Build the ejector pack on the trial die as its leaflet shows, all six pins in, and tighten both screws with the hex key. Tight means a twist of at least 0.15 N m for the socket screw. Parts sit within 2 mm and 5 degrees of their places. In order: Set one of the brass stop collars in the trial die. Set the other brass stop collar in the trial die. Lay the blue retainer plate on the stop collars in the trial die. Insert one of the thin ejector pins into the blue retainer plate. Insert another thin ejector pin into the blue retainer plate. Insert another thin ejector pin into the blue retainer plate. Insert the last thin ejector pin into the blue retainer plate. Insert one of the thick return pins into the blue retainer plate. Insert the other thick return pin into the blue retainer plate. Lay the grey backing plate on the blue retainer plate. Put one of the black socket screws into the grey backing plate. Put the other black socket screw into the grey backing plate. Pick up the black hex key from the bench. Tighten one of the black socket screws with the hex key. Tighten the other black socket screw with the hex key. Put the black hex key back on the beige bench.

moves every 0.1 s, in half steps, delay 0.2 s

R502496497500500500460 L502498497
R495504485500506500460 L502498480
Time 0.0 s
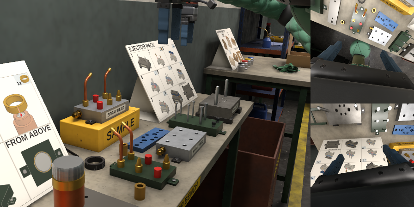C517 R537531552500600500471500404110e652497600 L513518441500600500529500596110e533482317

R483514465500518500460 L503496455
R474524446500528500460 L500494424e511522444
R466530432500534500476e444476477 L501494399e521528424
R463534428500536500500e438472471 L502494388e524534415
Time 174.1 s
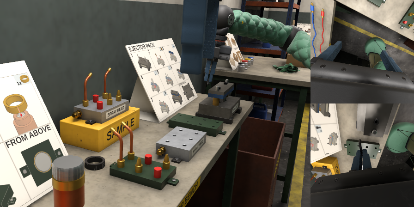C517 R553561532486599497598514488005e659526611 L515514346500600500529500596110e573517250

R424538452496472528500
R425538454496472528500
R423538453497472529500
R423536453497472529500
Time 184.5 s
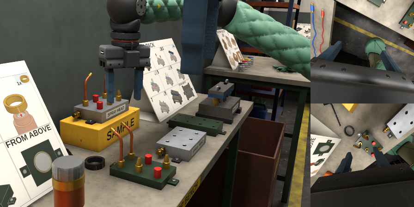C517 R487554440500600500587500549060e566498540 L515515345500600500529500596110e573517250

hold
hold
hold
hold
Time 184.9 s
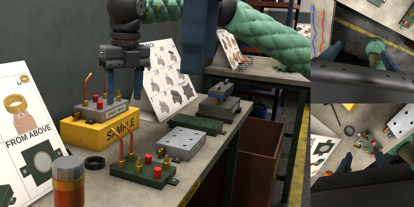C517 R487554440500600500587500549060e566498540 L515515345500600500529500596110e573517250

done
